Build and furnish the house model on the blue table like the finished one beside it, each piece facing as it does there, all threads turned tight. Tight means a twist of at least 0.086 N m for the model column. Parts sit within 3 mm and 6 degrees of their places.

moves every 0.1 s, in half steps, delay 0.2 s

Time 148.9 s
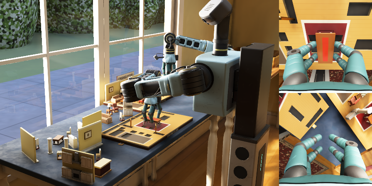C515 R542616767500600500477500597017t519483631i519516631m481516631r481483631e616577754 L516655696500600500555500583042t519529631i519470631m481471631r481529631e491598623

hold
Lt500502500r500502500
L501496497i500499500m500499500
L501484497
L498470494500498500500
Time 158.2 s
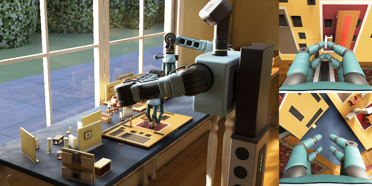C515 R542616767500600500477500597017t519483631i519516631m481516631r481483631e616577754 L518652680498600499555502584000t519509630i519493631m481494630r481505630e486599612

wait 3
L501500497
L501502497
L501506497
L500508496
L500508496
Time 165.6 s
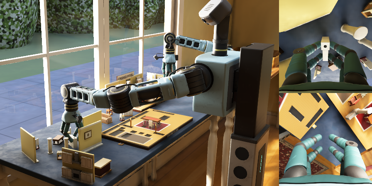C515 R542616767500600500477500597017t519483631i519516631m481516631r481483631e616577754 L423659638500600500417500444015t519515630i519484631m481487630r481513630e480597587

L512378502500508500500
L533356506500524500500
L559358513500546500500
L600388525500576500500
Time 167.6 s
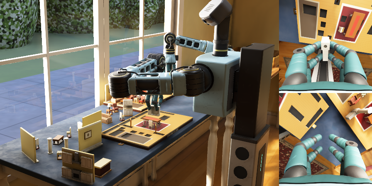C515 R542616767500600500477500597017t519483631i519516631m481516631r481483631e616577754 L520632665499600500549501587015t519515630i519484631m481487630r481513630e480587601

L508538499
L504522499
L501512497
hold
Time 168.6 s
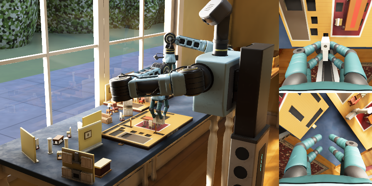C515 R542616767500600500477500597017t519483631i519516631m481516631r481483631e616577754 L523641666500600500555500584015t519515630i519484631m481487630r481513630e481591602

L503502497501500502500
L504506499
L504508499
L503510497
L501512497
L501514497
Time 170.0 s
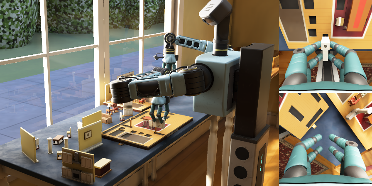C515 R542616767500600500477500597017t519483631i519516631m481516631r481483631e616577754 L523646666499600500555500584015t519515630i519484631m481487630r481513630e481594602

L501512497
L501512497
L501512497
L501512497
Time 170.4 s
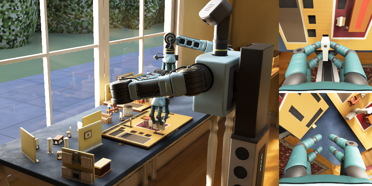C515 R542616767500600500477500597017t519483631i519516631m481516631r481483631e616577754 L523649666499600500555500584015t519515630i519484631m481487630r481513630e481595602

L501512497
L500514496
L500514496
L501514497
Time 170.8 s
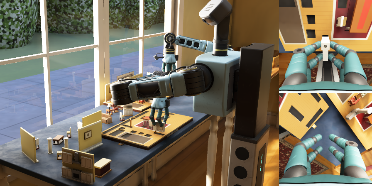C515 R542616767500600500477500597017t519483631i519516631m481516631r481483631e616577754 L523651666499600500555500584015t519515630i519484631m481487630r481513630e482596602

L499512498
L499512498
L501512497500500500500
L501510497
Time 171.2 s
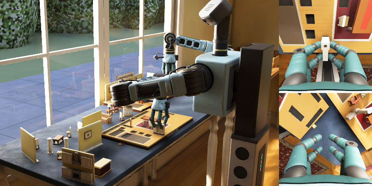C515 R542616767500600500477500597017t519483631i519516631m481516631r481483631e616577754 L523653666499600500555500584015t519515630i519484631m481487630r481513630e482597601

L501506497
hold
hold
hold
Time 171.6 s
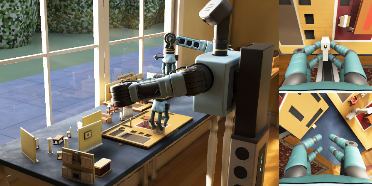C515 R542616767500600500477500597017t519483631i519516631m481516631r481483631e616577754 L523655666499600500555500584015t519515630i519484631m481487630r481513630e482598601

L501502497
L501506497t500493498i500512495m500510497r500491497
Lt500498499i500504498m500503499r500497499
Lt500501500i500499500m500499500r500501500
Lt500503500i500497500m500497500r500503500
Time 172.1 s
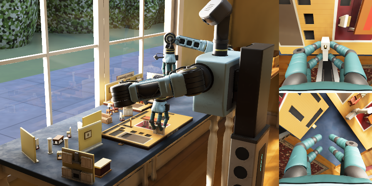C515 R542616767500600500477500597017t519483631i519516631m481516631r481483631e616577754 L523656666499600500555500584016t519515631i519484631m481487630r481513630e482598601

Lt500504500i500496500m500496500r500504500
hold
Li500498500m500496500r500504500
Lm500496500r500504500
L499496498t500501500
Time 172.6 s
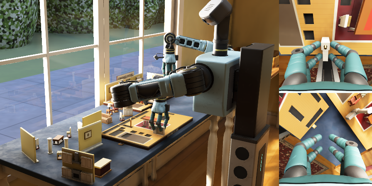C515 R542616767500600500477500597017t519483631i519516631m481516631r481483631e616577754 L523656666499600500555500584024t519520631i519480631m481483631r481517630e482598601

L499478498
L499456496
L485432489500504500500
L467416477500510500500
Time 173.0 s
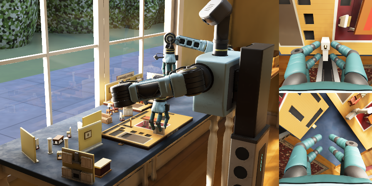C515 R542616767500600500477500597017t519483631i519516631m481516631r481483631e616577754 L523654666499600500555500584025t519521631i519480631m481480631r481520630e482597601

L430422455498518501500
L398434433500526500500t500504500i500496500m500496500r500504500
L370456418500532500500
L359472410500536500500
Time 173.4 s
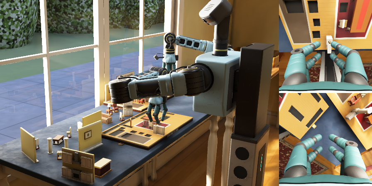C515 R542616767500600500477500597017t519483631i519516631m481516631r481483631e616577754 L516642662499600500560500580025t519521631i519480631m481480631r481520630e479590592

L353482408498538501500
L353486408498538501500
L353486408498538501500
L353486408498536501500
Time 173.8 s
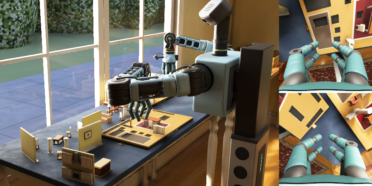C515 R542616767500600500477500597017t519483631i519516631m481516631r481483631e616577754 L493637648500600501575500566033t519525631i519476631m481476631r481524631e480586570

L353488406498536501500
L353488406498538501500
L353488406498538501500
L353488406499538503500
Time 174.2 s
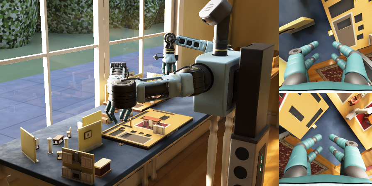C515 R542616767500600500477500597017t519483631i519516631m481516631r481483631e616577754 L469635633500600501587499549033t519525631i519476631m481476631r481524631e485584557

L351488407499538503500e504486490
L353490406499538503500
L353496408499536503500
L359510410499536503500
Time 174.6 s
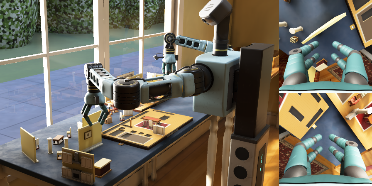C515 R542616767500600500477500597017t519483631i519516631m481516631r481483631e616577754 L445633618501600500596499529033t519525631i519476631m481476631r481524631e486582554

L376536422499532503500
L399564435499526503500
L435588455499518503500
L464596474
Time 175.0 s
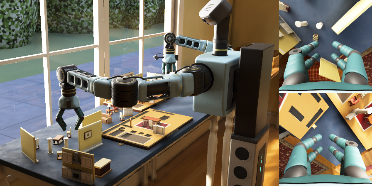C515 R542616767500600500477500597017t519483631i519516631m481516631r481483631e616577754 L422635604501600501599499510033t519525631i519476631m481476631r481524631e483583560

L484584487
L495564493
L500538496
hold
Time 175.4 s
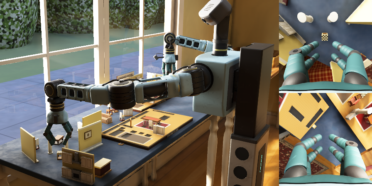C515 R542616767500600500477500597017t519483631i519516631m481516631r481483631e616577754 L415649600501600500600499504033t519525631i519476631m481476631r481524631e482588564

L502506499
hold
hold
hold
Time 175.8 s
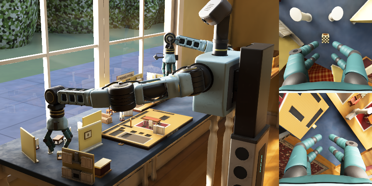C515 R542616767500600500477500597017t519483631i519516631m481516631r481483631e616577754 L415653600500600500600500504033t519525631i519476631m481476631r481524631e482589564

hold
hold
L503498501
L505498502
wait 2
L502498499
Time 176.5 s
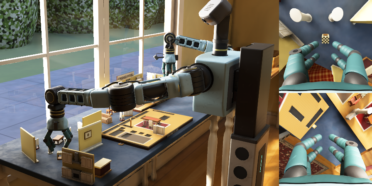C515 R542616767500600500477500597017t519483631i519516631m481516631r481483631e616577754 L415653600500600500600500504033t519525631i519476631m481476631r481524631e482589564

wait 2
L502518499
L501536497
L501546497
L502540499
L502526499
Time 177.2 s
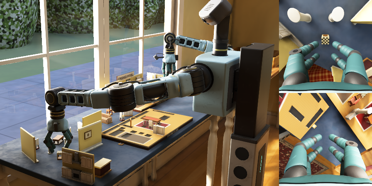C515 R542616767500600500477500597017t519483631i519516631m481516631r481483631e616577754 L415657600500600500600500504033t519525631i519476631m481476631r481524631e482590565

hold
hold
Lt500495500i500505500m500505500r500495500
Lt500499500i500502500m500502500r500499500
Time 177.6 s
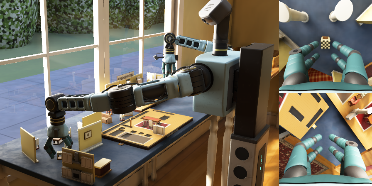C515 R542616767500600500477500597017t519483631i519516631m481516631r481483631e616577754 L415661600500600500600500504033t519525631i519476631m481476631r481524631e482592565

Lt500495499i500508499m500507499r500493499
Lt500496500i500504500m500504500r500496500
Li500504500
Lt500497501i500503501m500503501r500497501
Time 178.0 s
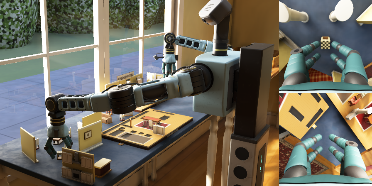C515 R542616767500600500477500597017t519483631i519516631m481516631r481483631e616577754 L415661600500600500600500504023t519520630i519481630m481481630r481519630e482592565

Lt500496501i500504501m500503501r500497501
Lt500501500i500499500m500503500r500496500
Lt500497498i500506497m500504498r500496498
Lt500493497i500512495m500510496r500491496
Lt500489496i500517493m500514494r500487494
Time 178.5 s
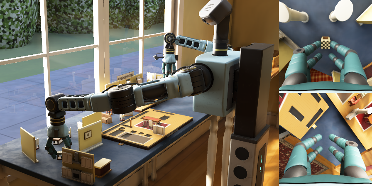C515 R542616767500600500477500597017t519483631i519516631m481516631r481483631e616577754 L415661600500600500600500504021t519518631i519482632m481484631r481516631e482592565

Li500515494m500511495
Lt500489496i500516494m500508497r500492497
Lm500505498
hold
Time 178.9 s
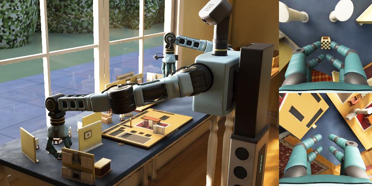C515 R542616767500600500477500597017t519483631i519516631m481516631r481483631e616577754 L415661600500600500600500504017t519517630i519484630m481494627r481507627e482592565

Lt500490497
hold
L502488499
L502468499
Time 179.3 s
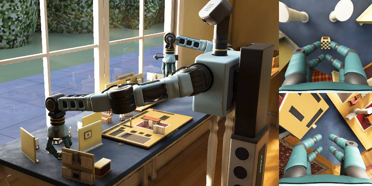C515 R542616767500600500477500597017t519483631i519516631m481516631r481483631e616577754 L415661600500600500600500504017t519517630i519484630m481494627r481506627e482592565

L502436499
L504398500500502500500
L511370506
L524354516500506500500
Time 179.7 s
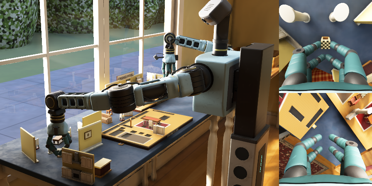C515 R542616767500600500477500597017t519483631i519516631m481516631r481483631e616577754 L415655600500600500600500504017t519517630i519484630m481494627r481506627e482589564

L548364533500510500500
L575388552499514498500
L602426571499520498500
L621464587499524498500
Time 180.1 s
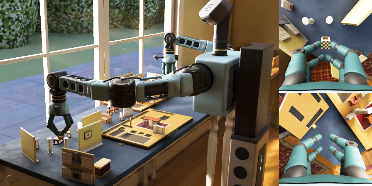C515 R542616767500600500477500597017t519483631i519516631m481516631r481483631e616577754 L419633603499600500600501500017t519517630i519484630m481494627r481506627e484582560

L634494597499528498500e504498490
L640510601499528498500
L642516603501530497500
L642520603501528497500
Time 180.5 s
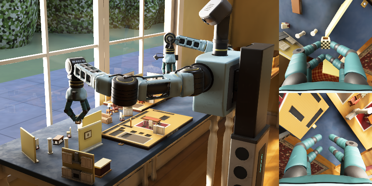C515 R542616767500600500477500597017t519483631i519516631m481516631r481483631e616577754 L438626618499600500599501487017t519517630i519484630m481494627r481506627e485581557

L644520602501528497500
L644522602501530497500
L642520603501530497500e476506574
L642522603501530497500e477508587
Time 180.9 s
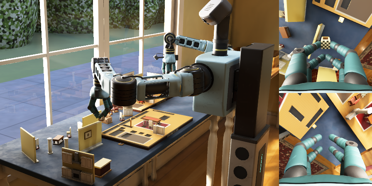C515 R542616767500600500477500597017t519483631i519516631m481516631r481483631e616577754 L461629635498600499596501471017t519517630i519484630m481494627r481506627e482583563

L640528601501528497500
L638540598501528497500
L620560585501524497500
L595582565501520497500
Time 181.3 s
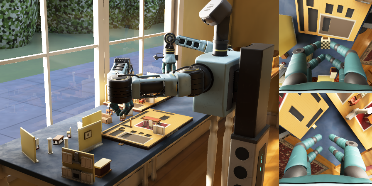C515 R542616767500600500477500597017t519483631i519516631m481516631r481483631e616577754 L484633652499600499590501456017t519517630i519484630m481494627r481506627e479585578

L564592541
L536588520
L516572507
L507550501
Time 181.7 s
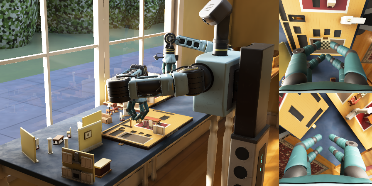C515 R542616767500600500477500597017t519483631i519516631m481516631r481483631e616577754 L498646663499600499585500447017t519517630i519484630m481494627r481506627e479591589

L504530499502502499500
L502516499
hold
hold
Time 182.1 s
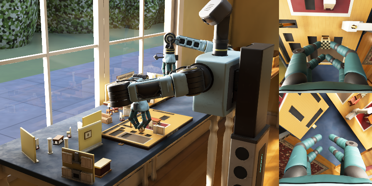C515 R542616767500600500477500597017t519483631i519516631m481516631r481483631e616577754 L499654663500600500584500446017t519517630i519484630m481494627r481506627e479594590

L501502497
hold
L501500497
hold
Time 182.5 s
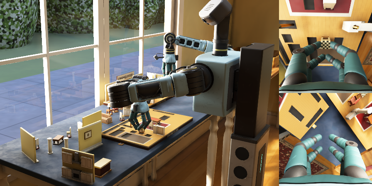C515 R542616767500600500477500597017t519483631i519516631m481516631r481483631e616577754 L499655663500600500584500446017t519517630i519484630m481494627r481506627e480594589

hold
hold
hold
L499500496
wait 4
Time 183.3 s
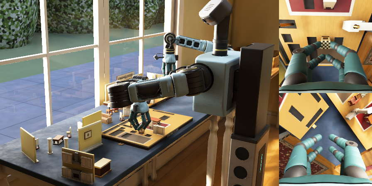C515 R542616767500600500477500597017t519483631i519516631m481516631r481483631e616577754 L499655663500600500584500446017t519517630i519484630m481494627r481506627e480594589

L501502497
L499504496
L499506496502500499500
L499506496
L501506497
L501506497
